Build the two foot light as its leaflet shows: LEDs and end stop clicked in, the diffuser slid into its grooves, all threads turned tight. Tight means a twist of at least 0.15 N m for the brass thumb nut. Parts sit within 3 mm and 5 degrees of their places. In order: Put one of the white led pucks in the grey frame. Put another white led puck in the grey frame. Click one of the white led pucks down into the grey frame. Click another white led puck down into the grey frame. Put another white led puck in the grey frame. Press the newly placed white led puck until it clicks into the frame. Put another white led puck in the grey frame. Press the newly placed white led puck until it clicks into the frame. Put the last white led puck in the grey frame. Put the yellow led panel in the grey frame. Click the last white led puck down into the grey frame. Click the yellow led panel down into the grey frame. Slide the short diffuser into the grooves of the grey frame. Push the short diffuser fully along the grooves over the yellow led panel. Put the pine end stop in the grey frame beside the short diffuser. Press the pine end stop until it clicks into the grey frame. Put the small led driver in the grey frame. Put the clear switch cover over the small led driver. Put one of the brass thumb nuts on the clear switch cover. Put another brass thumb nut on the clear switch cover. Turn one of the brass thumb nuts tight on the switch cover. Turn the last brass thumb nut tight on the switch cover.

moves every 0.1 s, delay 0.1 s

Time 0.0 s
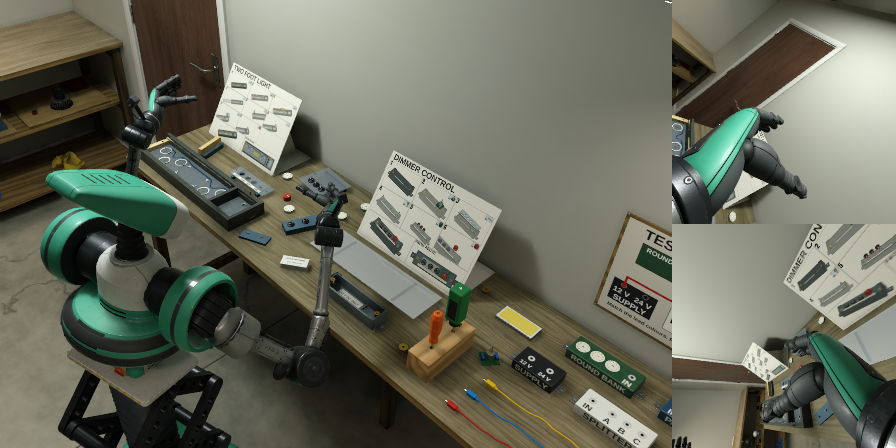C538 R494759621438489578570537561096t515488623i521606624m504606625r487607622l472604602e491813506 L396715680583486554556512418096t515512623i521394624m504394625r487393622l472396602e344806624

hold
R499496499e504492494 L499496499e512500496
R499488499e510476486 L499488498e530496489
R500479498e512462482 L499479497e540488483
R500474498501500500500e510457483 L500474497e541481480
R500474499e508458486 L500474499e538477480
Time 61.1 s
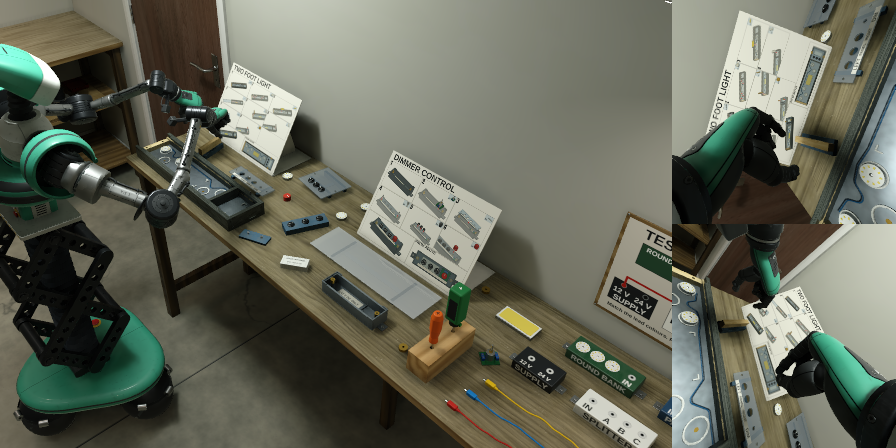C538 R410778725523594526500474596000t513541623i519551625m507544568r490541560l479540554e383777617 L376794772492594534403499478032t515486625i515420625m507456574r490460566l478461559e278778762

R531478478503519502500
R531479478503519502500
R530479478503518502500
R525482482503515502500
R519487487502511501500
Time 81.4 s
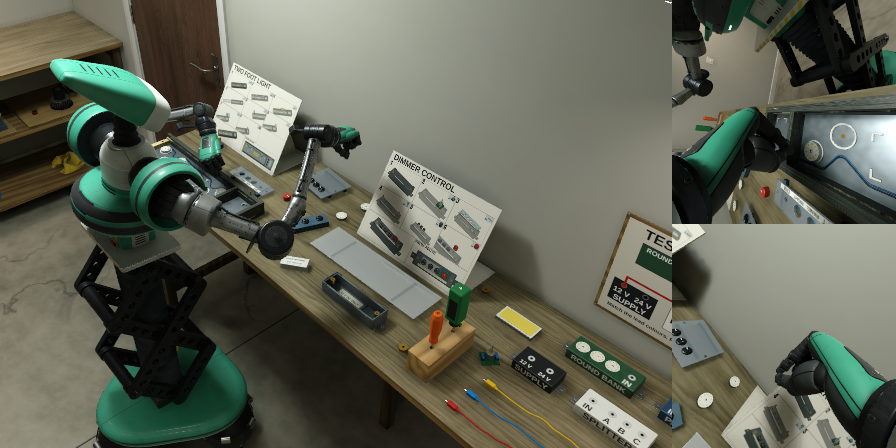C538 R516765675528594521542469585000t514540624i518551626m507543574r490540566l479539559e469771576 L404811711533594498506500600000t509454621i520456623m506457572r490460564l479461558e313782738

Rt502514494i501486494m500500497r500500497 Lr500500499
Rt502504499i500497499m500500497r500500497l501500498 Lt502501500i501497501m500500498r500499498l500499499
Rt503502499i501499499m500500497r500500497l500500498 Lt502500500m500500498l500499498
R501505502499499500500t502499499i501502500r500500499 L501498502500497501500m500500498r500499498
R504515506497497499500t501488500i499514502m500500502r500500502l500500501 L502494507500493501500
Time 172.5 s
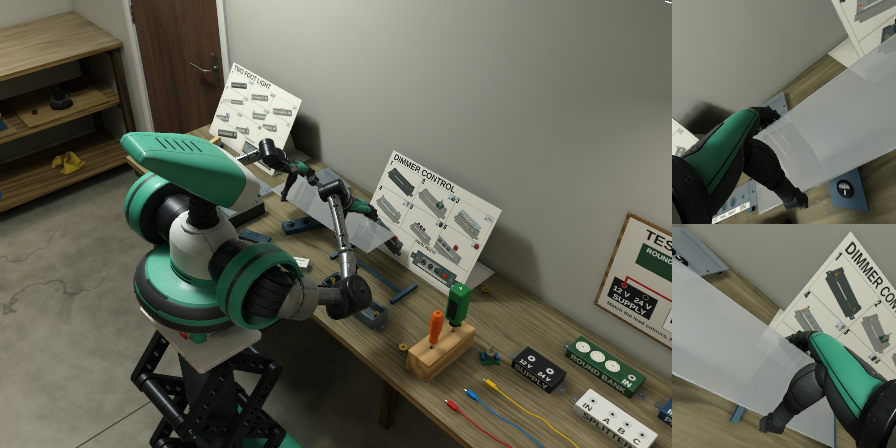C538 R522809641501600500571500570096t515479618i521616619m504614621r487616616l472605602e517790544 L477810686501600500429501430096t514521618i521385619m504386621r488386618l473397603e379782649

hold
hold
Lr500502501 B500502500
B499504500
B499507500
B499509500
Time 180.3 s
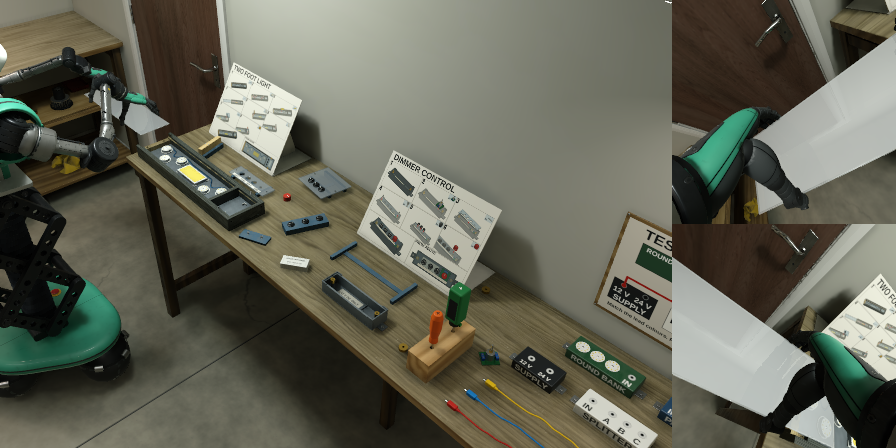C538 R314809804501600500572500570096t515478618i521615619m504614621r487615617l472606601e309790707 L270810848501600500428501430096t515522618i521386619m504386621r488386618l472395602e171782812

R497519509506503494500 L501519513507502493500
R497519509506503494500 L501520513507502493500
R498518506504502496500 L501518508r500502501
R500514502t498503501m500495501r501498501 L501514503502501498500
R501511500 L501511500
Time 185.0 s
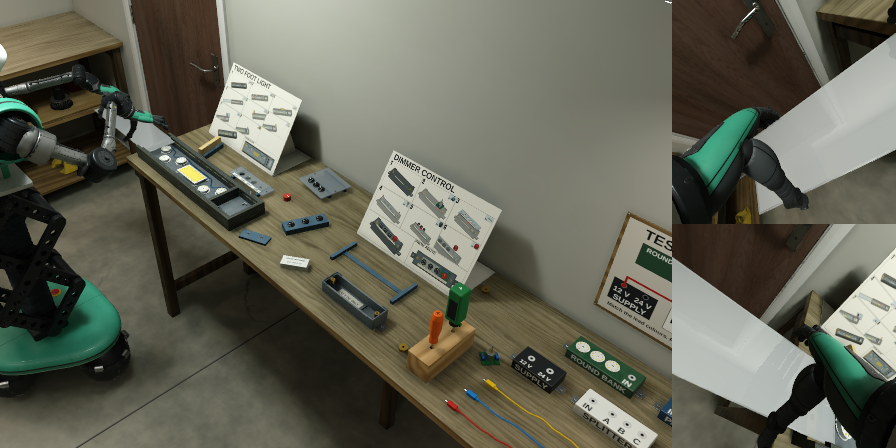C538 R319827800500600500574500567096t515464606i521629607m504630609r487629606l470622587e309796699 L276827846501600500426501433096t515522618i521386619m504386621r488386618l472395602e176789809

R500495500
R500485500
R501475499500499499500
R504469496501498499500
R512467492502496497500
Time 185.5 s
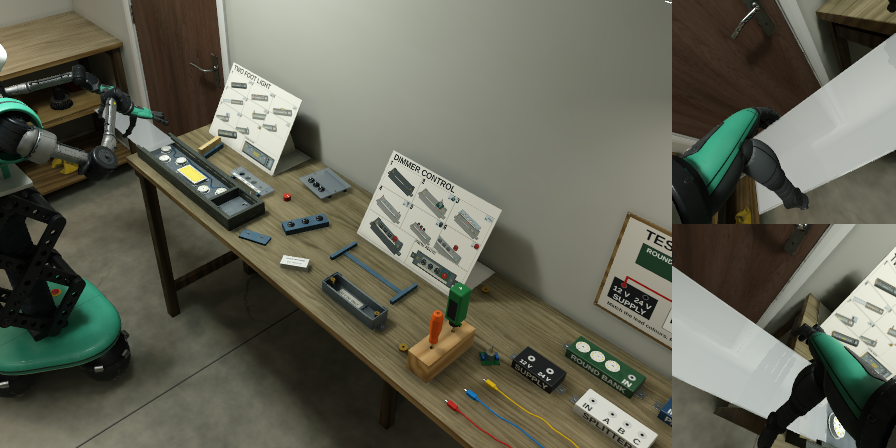C538 R319821800501600500574499567096t515464606i521629607m504630608r487631604l470623586e310794700 L276827846501600500426501433096t515522618i521386619m504386621r488386618l472395602e176789809

R523469485504492494500
R531472480505488493500
R535474477506487492500
R536475476506487492500e520490461
R535475477506486492500
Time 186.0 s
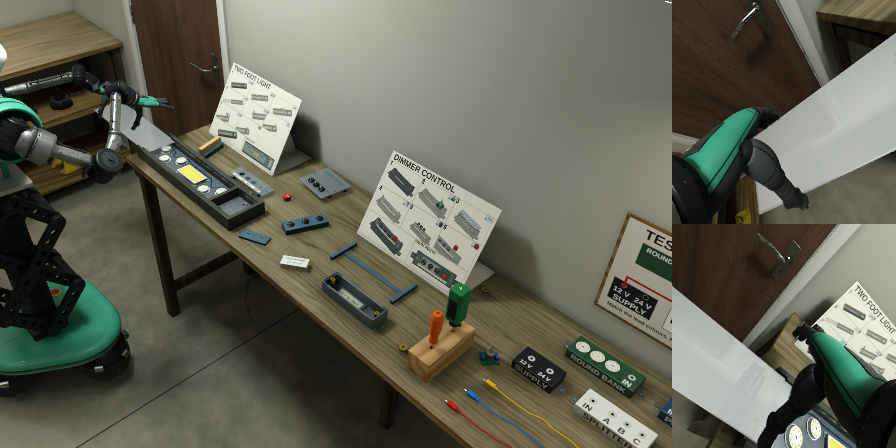C538 R332805792511599509561487578096t515464606i521629607m504630608r487631604l470623586e318791689 L277827846501600500426501433096t515522618i521386619m504386621r488386618l472395602e176789809

R535474477506486492500
R535475477506487492500
R532478480505489493500
R525483484504491494500
R515489490503494496500
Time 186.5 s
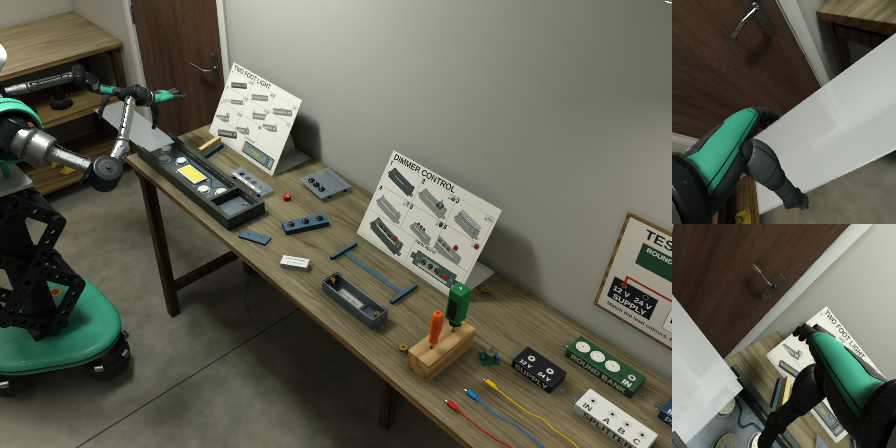C538 R351792781521595523538471588096t515464606i521629607m504630608r487631604l470623586e326784670 L277827846501600500426501433096t515522618i521386619m504386621r488386618l472395602e176789809

R506495496 Lt500494502i499506502r500504501
hold
hold
hold
hold
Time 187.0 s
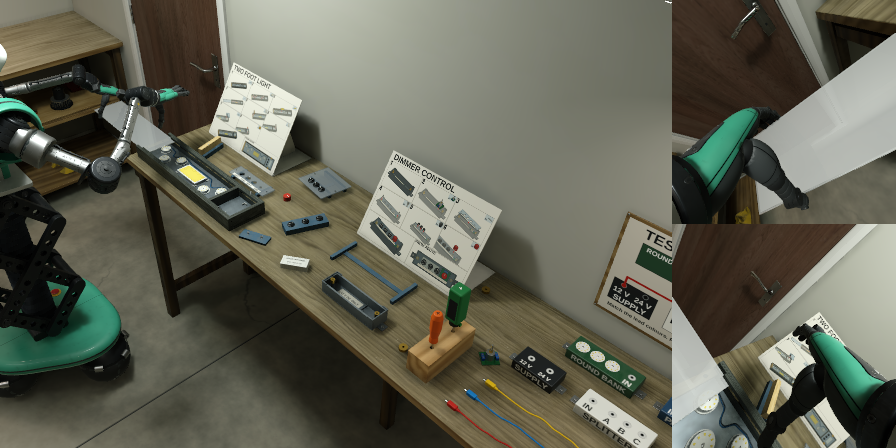C538 R355789779523594527532467589096t515464606i521629607m504630608r487631604l470623586e327783666 L276827846501600500426501433096t515522618i521386619m504386621r488387618l472395602e176789809

R504494494500501500500 L506500493
R510487488 L513500485
R516479481499502500500 L517499480
R520474476499503499500 L518498480
R521470474499504499500 L518499480
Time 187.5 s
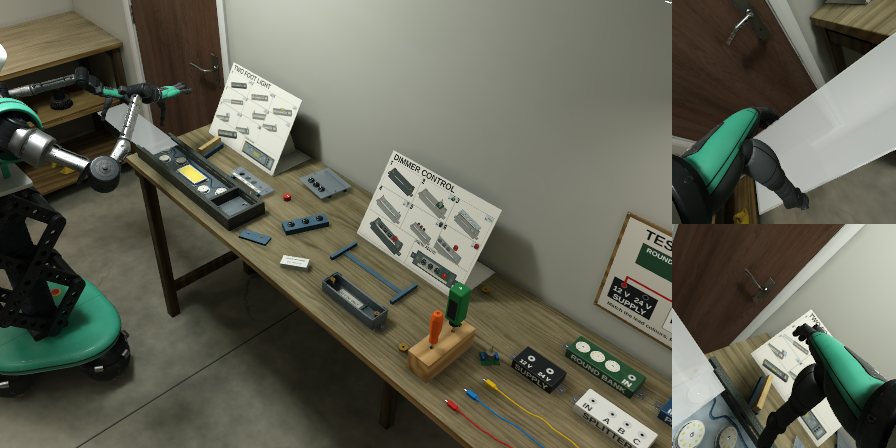C538 R360783773524594525534468588096t515464606i521629607m504630608r487631604l470623586e328780664 L282827840501600500425501433096t515522618i520386619m504386621r488387618l472395602e179791808

R521469474499503499500 L518500479
R521470474499503499500 L520500477
R520472475499503499500 L523499475t498494502i500506503r501503501
R516478480499503500500 L524499474e523503496
R512484486 L523500474
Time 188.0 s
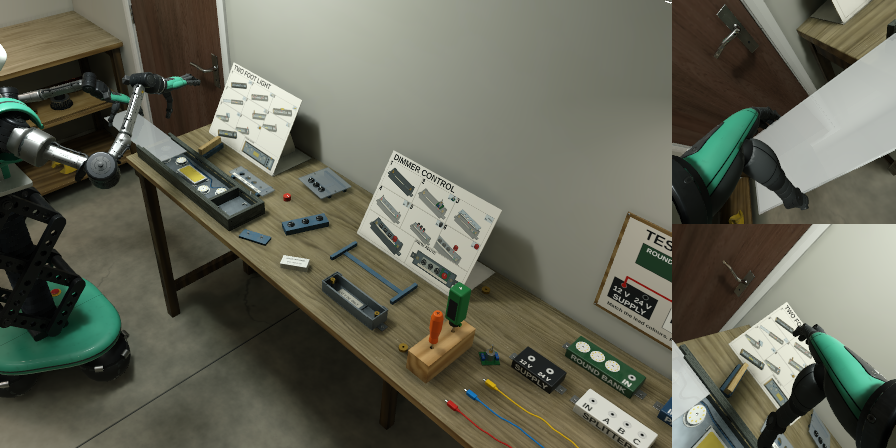C538 R371767760527594522538468587096t515464606i521629607m504630608r487631604l470623586e330773657 L293827828501600500426501433096t514522618i521386619m504386621r488386617l472395602e189794806

R507491492 L523500474
L523500474
L524500473
L524500473t501494502
L524500473
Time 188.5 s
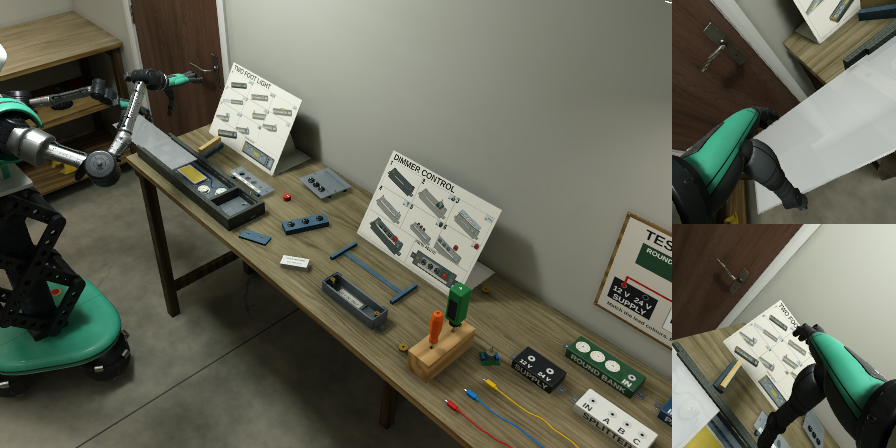C538 R374764757527594522539469586096t515464606i521629607m504630608r487631604l470623586e331771656 L305827814501600500426501433096t513522618i520386620m504386621r488386617l472395602e202796802

L524500474
L524501474
L525500474
L525500474e525495488
L524501474
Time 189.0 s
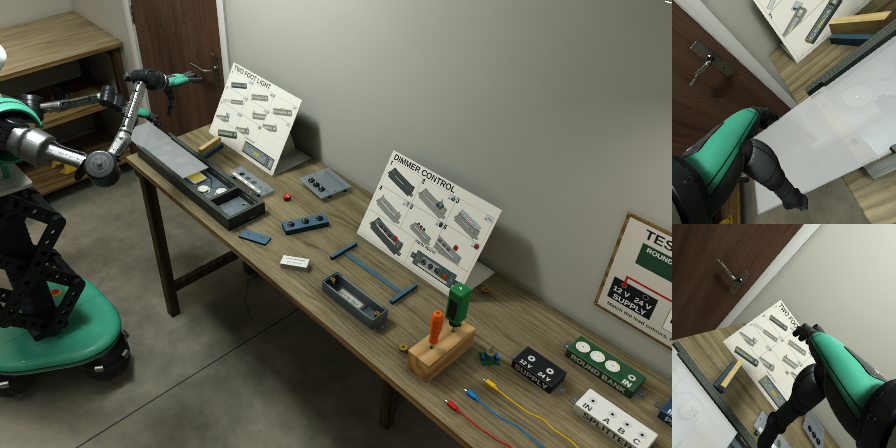C538 R374764757527594522539469586096t515464606i521629607m504630608r487631604l470623586e331771656 L318827801501600500426501433096t514522618i520386620m504387622r488386618l472395602e215797795

L522501477
L518501480t501494502i501505502m500504501r499503501
L511501488
hold
hold
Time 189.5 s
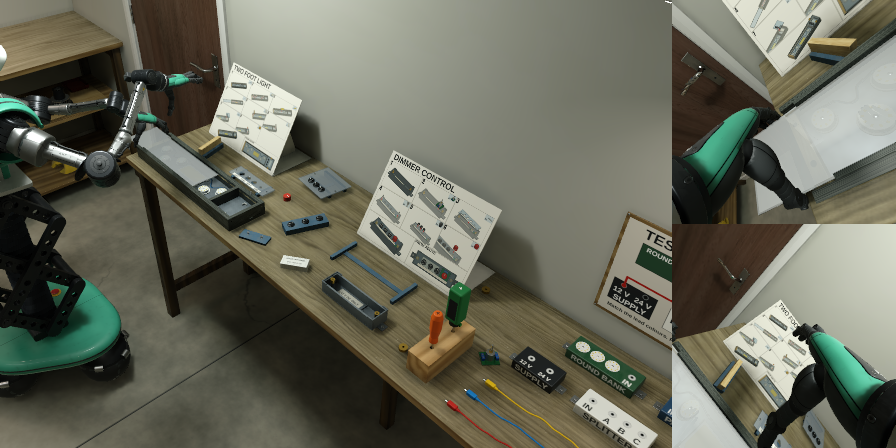C538 R374764757527594522539469586096t515464606i521629607m504630608r487631604l470623586e331771656 L327827791501600501426501433096t515522618i521386620m504386622r487386617l472395602e225795789

L500501501
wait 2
Lt498495502i500504502m500503501r500503501
Lt500499500i500501500m500501500r500501500l500499500
Lt500501500i500500499m500499500r500499500
Lt500501499i500499499m500499499r500499499l500499499
Lt499502499i500498499m500498498r500498499l500498499
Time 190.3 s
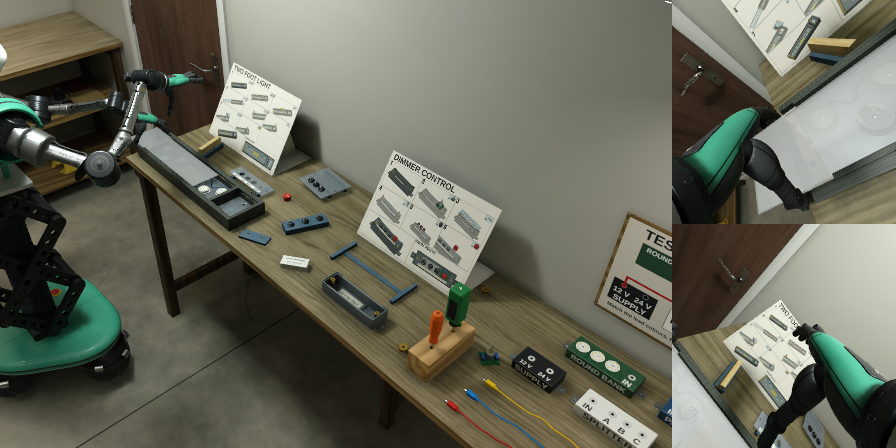C538 R374764757527594522539469586096t515464606i521629607m504630608r487631604l470623586e331771656 L327827791501600500426501433096t515524617i521385619m504385621r487385617l472395602e226794789

Lt500502498i500497499m500497498r500497498l500497498
Lt502505496i500494496m500494496r500494496l500493495
Lt500509493i500491492m500490492r500491493l499488490
Lt499506495r500491493
Lt499503497i500496496
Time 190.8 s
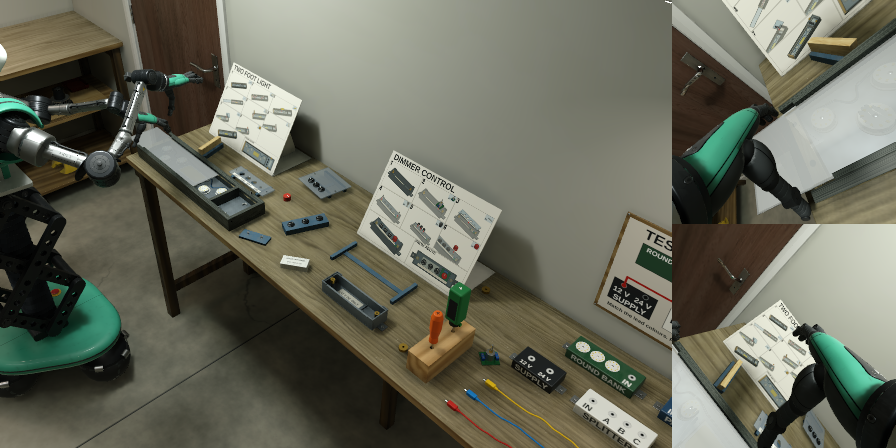C538 R374764757527594522539469586096t515464606i521629607m504630608r487631604l470623586e331771656 L327827791501600501426501433096t516532611i521376612m504376614r487377611l471384593e225795789

L499499501l499495495
L493499507
L486499515
L480497522
L476495526
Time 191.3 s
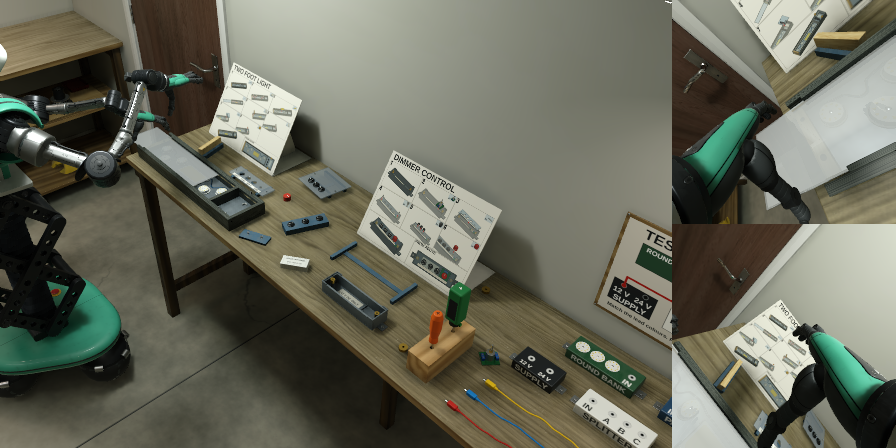C538 R374764757527594522539469586096t515464606i521629607m504630608r487631604l470623586e331771656 L323827795501600501426501433096t515533609i521374610m504374612r487373608l470378587e223795791

L475492527
L476489525
L481490521500500501500e483495514
L486492516
L492495509
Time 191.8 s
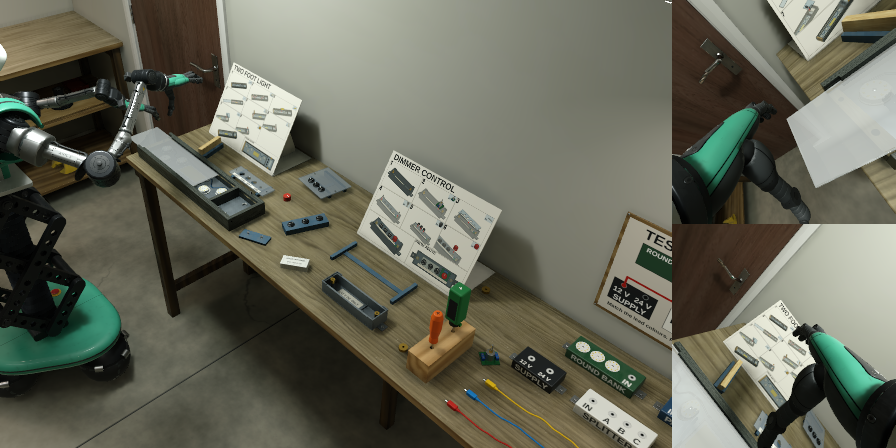C538 R374764757527594522539469586096t515464606i521629607m504630608r487631604l470623586e331771656 L312822808501600501426501433096t515533609i521374610m504374612r487373608l470378587e211795799

hold
hold
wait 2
L501501498t500497503i500502502m500503502r500503502l501503503
L502502497t500491507i500508507m500509507r500509507l501508508
L502503497t500488508i500512509m500512509r500512509l501512510
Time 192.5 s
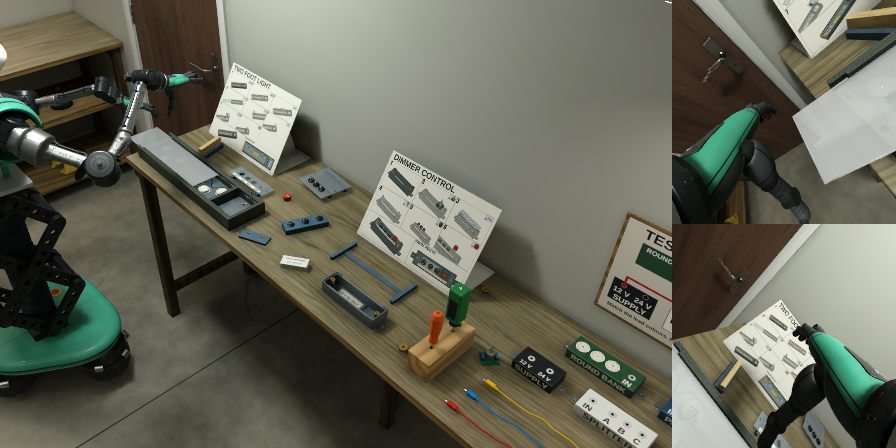C538 R374764757527594522539469586096t515464606i521629607m504630608r487631604l470623586e331771656 L310822809501600501426501433096t515533610i521374611m504374612r487373608l471379589e209795800

L502503496499501500500t500490506i500513509m500512508r500512508l500512509
L502503496i500514508m500512507r500512507l500510507
L504502495t500497502i500513506m500512505r500512505l500509505
L509502489t500497502i500514504m500512503r500511503l500510505
L515501483t500494503i500511501m500511500r500510501l500510505
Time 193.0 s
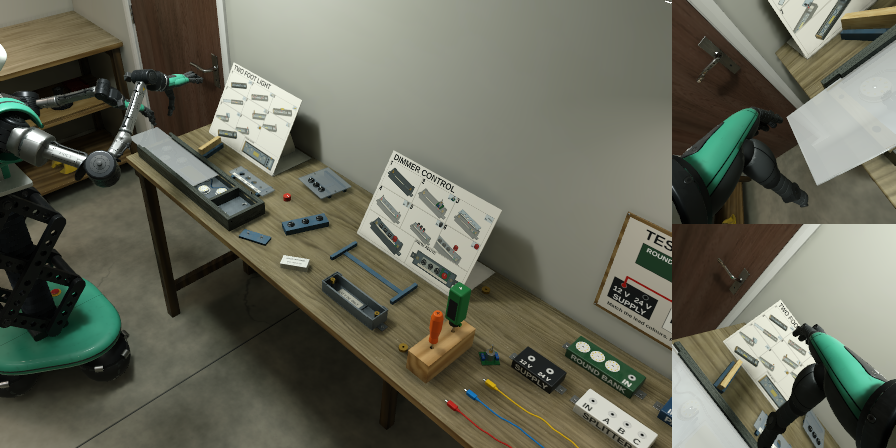C538 R374764757527594522539469586096t515464606i521629607m504630608r487631604l470623586e331771656 L312824807500600500425500434096t515519619i521394624m504393625r487393621l472399604e210795799

L518500479t500491504i500510500m500511500r500512500l500505502
L519500477500500501500t500488504i501511500m500512500r500512500l500504501
L519500476t500489502i501506500m500505500r500505500
L519500476t500491501i501506500m500505500r500505500
L519500477t500490500r500503500
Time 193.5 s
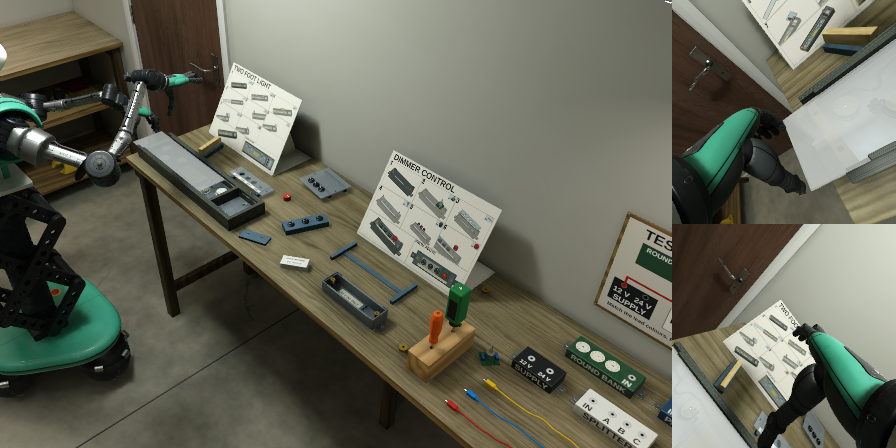C538 R374764757527594522539469586096t515464606i521629607m504630608r487631604l470623586e331771656 L321824797500600500425500433080t515506625i520409625m504411625r487410622l472411609e220795793

L518500479t500499500m500501500
L514500483t500496501i501505501m500502500
L510500488t500491501i500507501m500503500
L507500491t500489500i500507500m500504499
L507500491t500492500
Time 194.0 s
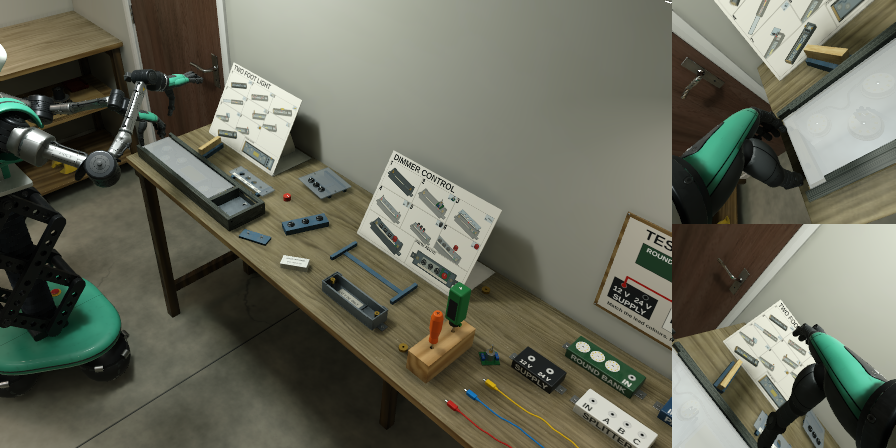C538 R374764757527594522539469586096t515464606i521629607m504630608r487631604l470623586e331771656 L329824787500600500425500433066t515496625i520414626m504414625r487413622l472411609e229793787

L507499491t500495500m500501500
L507499491t500504499i501495500m500497501
L504500495i501493500
L501500499i502493500e500498503
L495499506
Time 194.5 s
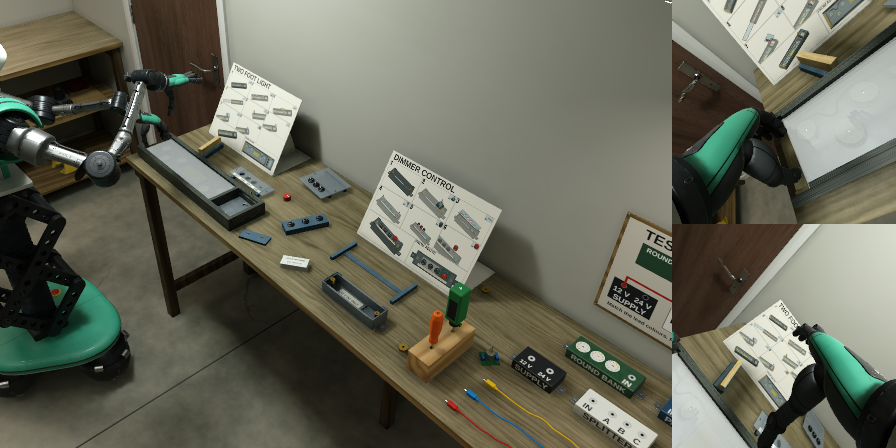C538 R374764757527594522539469586096t515464606i521629607m504630608r487631604l470623586e331771656 L333824783500600500425500433061t515491625i520415625m504414625r487413622l472411609e232792784

L489496513
L486484516i501500500
L486473516i499502500
L488470513
L491476509i499502500
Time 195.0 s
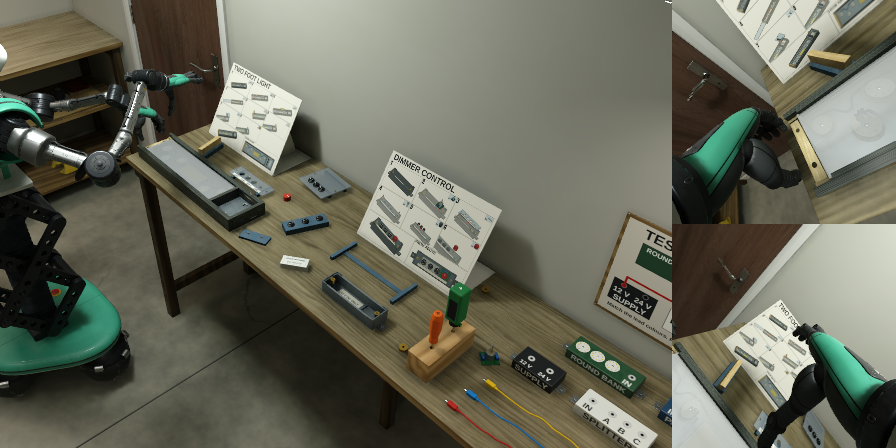C538 R374764757527594522539469586096t515464606i521629607m504630608r487631604l470623586e331771656 L328818789500600500425500434065t515493624i522411625m504414626r487413622l472411609e228792790

L496486505
hold
hold
hold
hold
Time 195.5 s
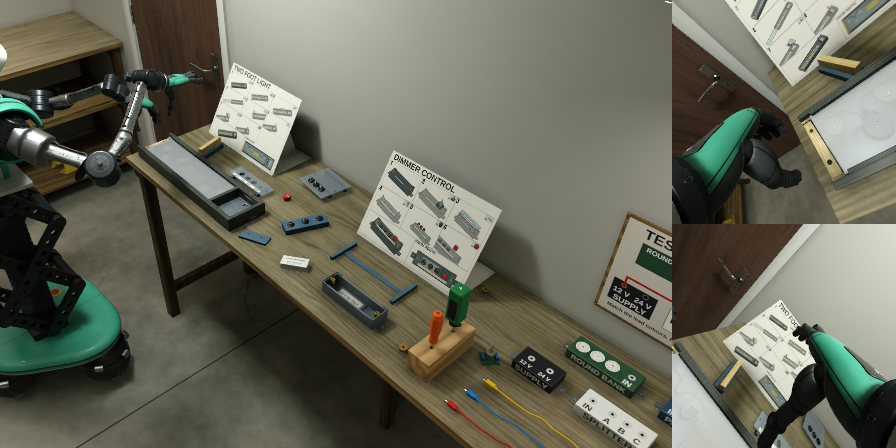C538 R374764757527594522539469586096t515464606i521629607m504630608r487631604l470623586e331771656 L325811792500600500425500434064t515493624i521413625m504414626r487413622l472411609e228790792

Lt500501500i500499500
Lt500505501i499494501m500512496r500507499l501502501
Lt500510501i497491501m501530482r501528490l503519502
Lt500513500i495486499m502537464r502544466l506543488
Lt501511499i496491499m502527461r502536451l506547462
Lt500509498i497493498m501512473r501516460l503526452
Lr501502480l501505469
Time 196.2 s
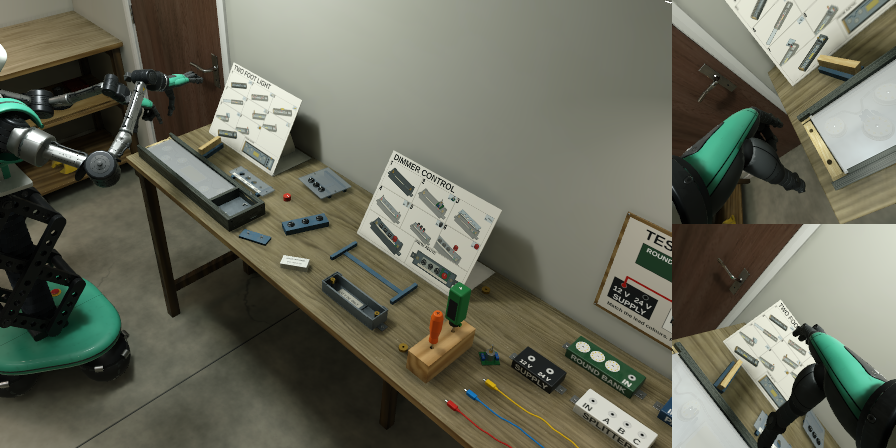C538 R374764757527594522539469586096t515464606i521629607m504630608r487631604l470623586e331771656 L325811792500600500425500434067t515507624i516398625m506453590r489458587l478456594e228790792

Lm500501494l499497489
Lm500500495l500499496
L499499500500503499500t500491501i500505501r500500499l500500497
L499499500501507498500t500485501i500511501
L498499500502511497500t500485501i500512501
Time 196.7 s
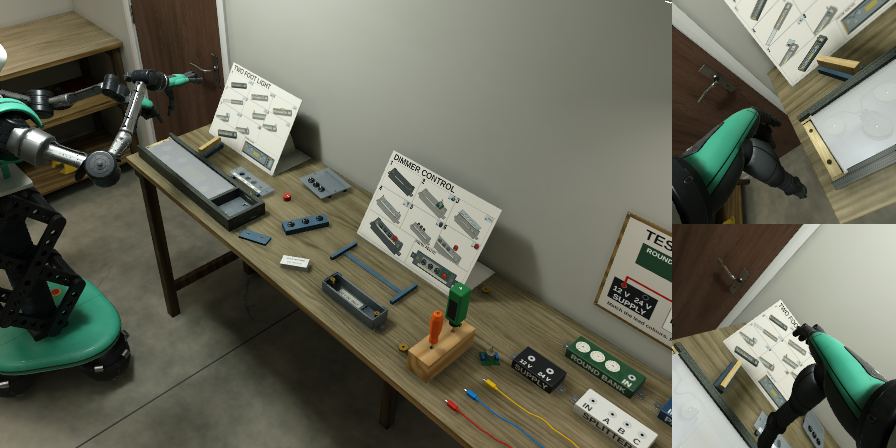C538 R374764757527594522539469586096t515464606i521629607m504630608r487631604l470623586e331771656 L325811792500600500424500435068t515510624i515397624m506457574r490460567l478461561e227790792

L498499500502515496500t500488500i500512500
L498498500502518495500t500487500i500513500
L497498500503519495500t500487500i500512500
L497498500503518495500t500488500i500512500e483500512
L497498500503518496500t500501500i500501500
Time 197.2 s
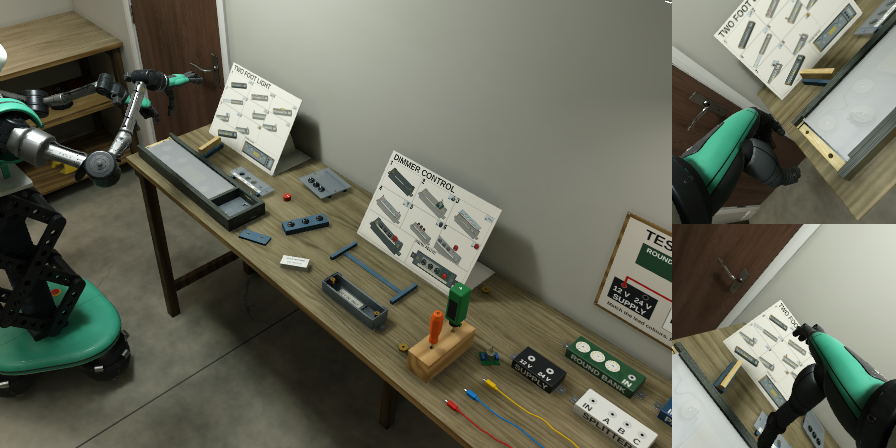C538 R374764757527594522539469586096t515464606i521629607m504630608r487631604l470623586e331771656 L325811792508600503409508459034t515487624i515418625m506457574r490460566l478461560e220792796

L498498500504518496500t500497500i500505500m500500499r500500499l501500499
L498498500504518496500t500501500i500503500m501500500r500500499
L498498500504518496500t500496500i500505500m500500501r500499500
L497498500504518496500t500496500i500504500m500500501r500500501
L497499500505518496500t500499500i500501500
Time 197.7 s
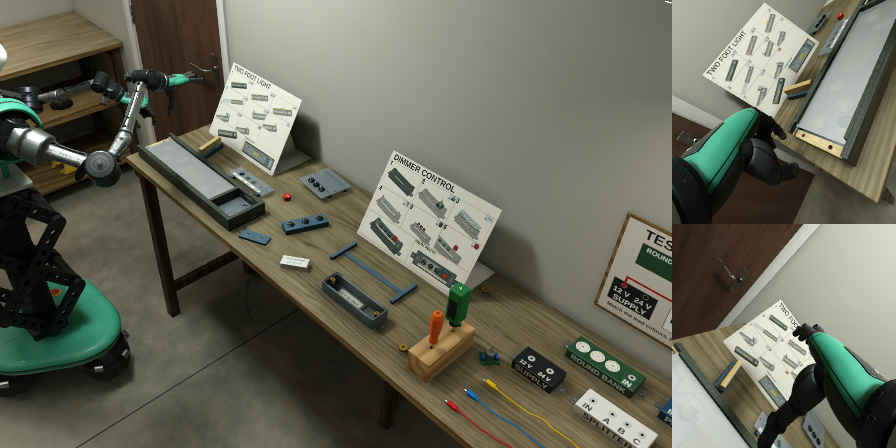C538 R374764757527594522539469586096t515464606i521629607m504630608r487631604l470623586e331771656 L324810792517598506402517492026t515482625i515426625m506457574r490460566l479461559e213791801

L497499499505518496500t500495499i500506499m500500499r500500499
L498498499506518496500t500498500i500501500m500499500r500500499
L498498500506518496500t500497500i500503500
L498498500506518497500t500494499i500506499m500500498r500500498l500499499
L497499500507517497500t500501500i500499500m500500501r500500501l500500501
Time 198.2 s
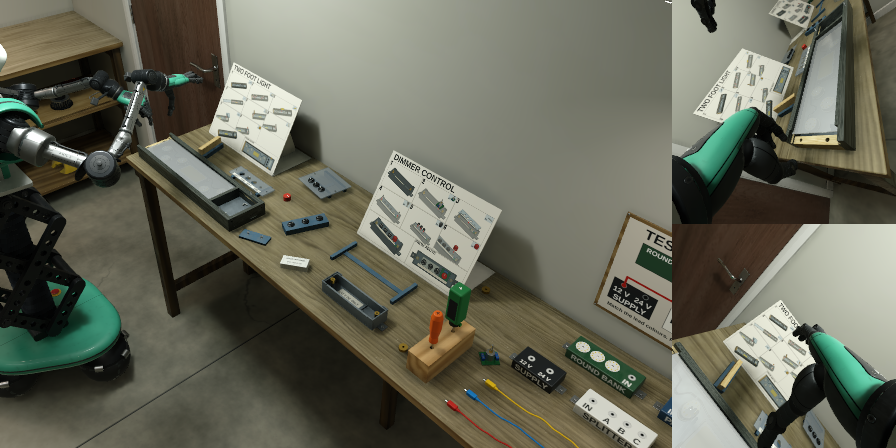C538 R374764757527594522539469586096t515464606i521629607m504630608r487631604l470623586e331771656 L323809791526596509406523527019t515478624i515429625m506456574r490460565l479461559e208789805

L498499500506516497500t500502500m500500501r500500501l500500501
L498499500505513498500
L499499500503508499500
hold
hold
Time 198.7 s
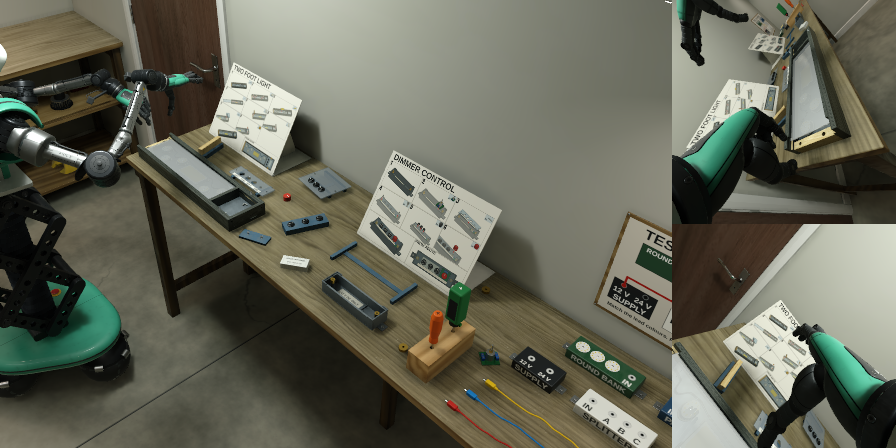C538 R374764757527594522539469586096t515464606i521629607m504630608r487631604l470623586e331771656 L322808792533594511417523551020t515478624i515429625m506456574r490460566l479461560e207787807

hold
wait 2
B502498500
B506493500
B513484499
B520476498
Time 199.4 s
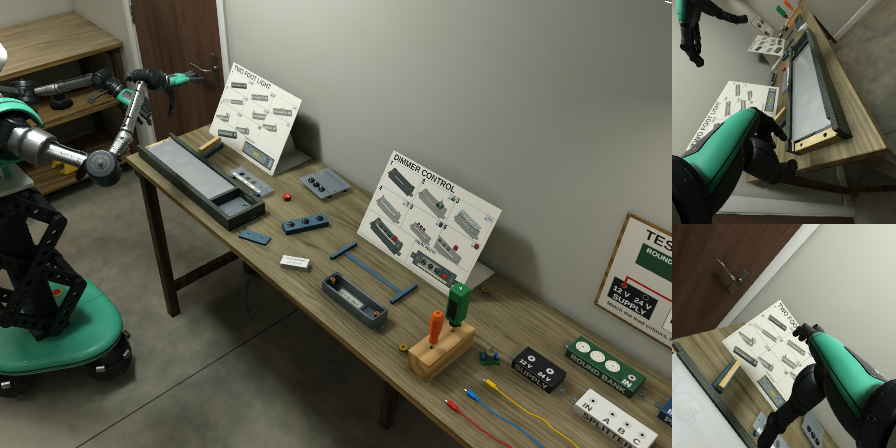C538 R375764757527594522539469586096t515464606i521629607m504630608r487631604l470623586e332771656 L324808791533594511418524552020t515478624i515429625m506456574r490460566l479461560e208787807

B527469498
B531464498
B535459498
B536457498
B536457498
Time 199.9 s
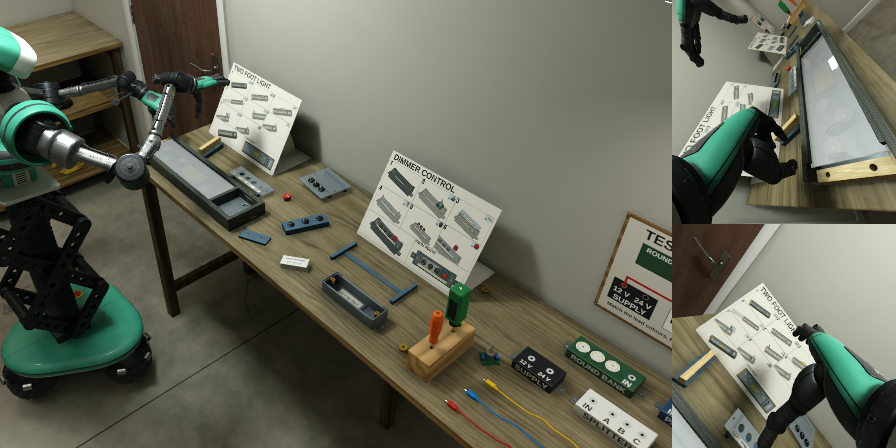C538 R401764753527594521540469586096t515464606i521629607m504630608r487631604l470623586e354771653 L350808788533594510418523552020t515478624i515429625m506456574r490460566l479461560e231787804

B535459498
B533462498
B529466498
B524472498
B518479499
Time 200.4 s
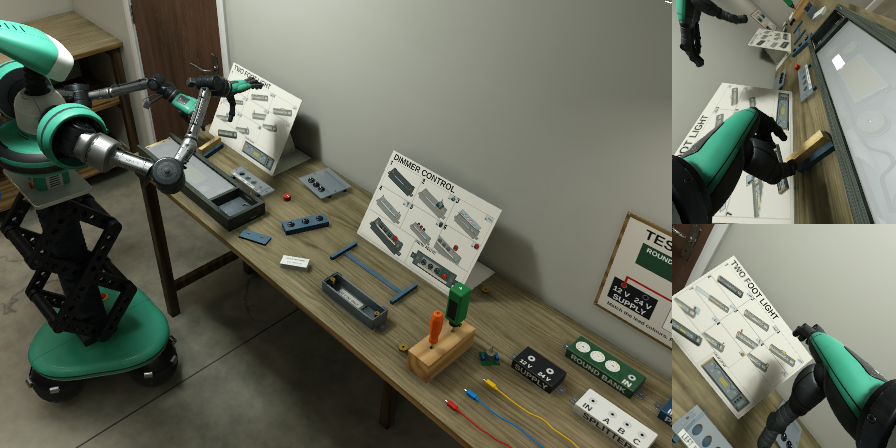C538 R429765749527594521541469586096t515464606i521629607m504630608r487631604l470623586e382771649 L378809784533594510418523553020t515478624i515429625m506456574r490460566l479461560e260787801

B511487499
hold
hold
L497498501500500500500 B500500500
L500499501499500503500
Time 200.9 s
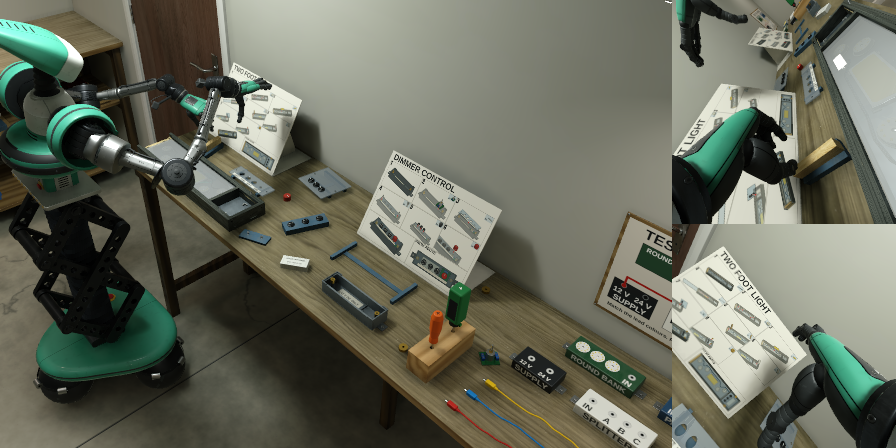C538 R434764748527594521541469586096t515464606i521629607m504630608r487631604l470623586e389771648 L383808783533594510418523553020t515478624i515429625m506456574r490460566l479461560e268787801

L504500500498500507500
L505499500497500511500
L504497501496501514500
L503496501496501515500
L503497501496500514500
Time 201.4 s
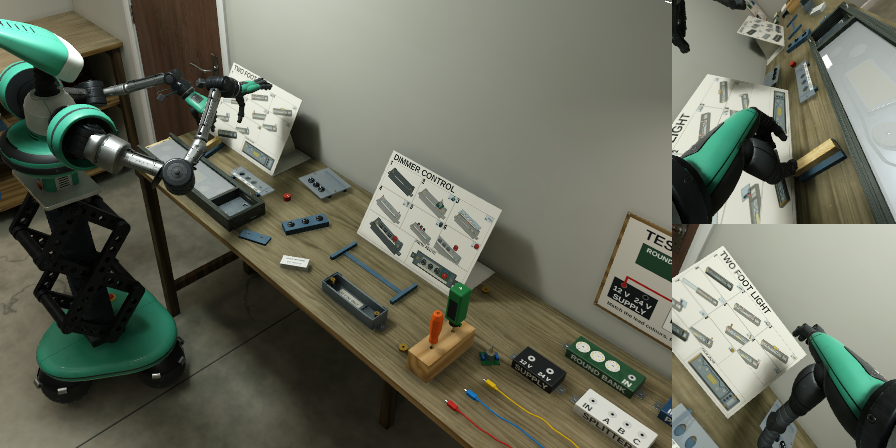C538 R435764747527594521541469586096t515464606i521629607m504630608r487631604l470623586e390771648 L385808784516599505416511553020t515478624i515429625m506456574r490460566l479461560e276783800

L503498501497500511500
L502499500497500508500
L501499500499500505500
hold
L499499500500500500500
